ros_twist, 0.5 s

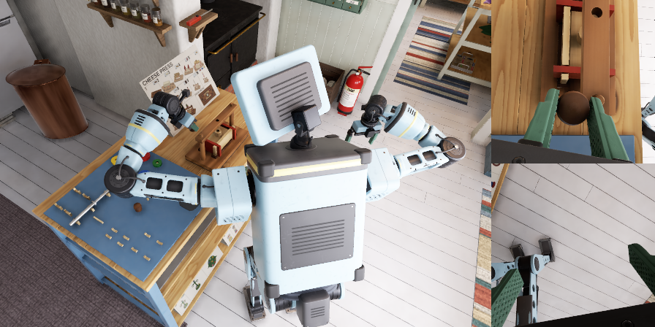R 326 -380 939, 1 -1 -100, 1 -100 1, 110. L 456 337 1021, 31 -39 -87, -78 -62 0, 30. Base. Camera -501 345 1892, 63 -16 -76, -20 -98 4

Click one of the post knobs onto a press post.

right_twist: {linear: {x: 0.000, y: 0.000, z: 0.000}, angular: {x: 0.00, y: 0.00, z: 0.00}}
right_gripper: {position: 0.110}
left_twist: {linear: {x: 0.147, y: -0.172, z: 0.022}, angular: {x: 0.00, y: 0.00, z: 0.00}}
left_gripper: {position: 0.021}
cmd_vel: {linear: {x: 0.000, y: 0.000}, angular: {z: 0.000}}
